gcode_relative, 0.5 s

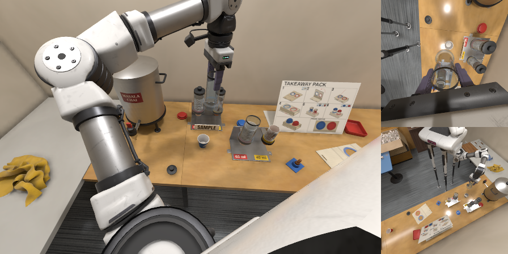R 617 -313 424, 0 1 -100, 98 -19 0, 51. Base. Camera 241 -35 703, 60 -30 -74, -45 -89 0

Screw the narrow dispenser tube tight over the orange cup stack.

G91 G1 X-65.9 Y-121.1 Z-13.4 A0.2 B0.0 C-10.0 S44.9
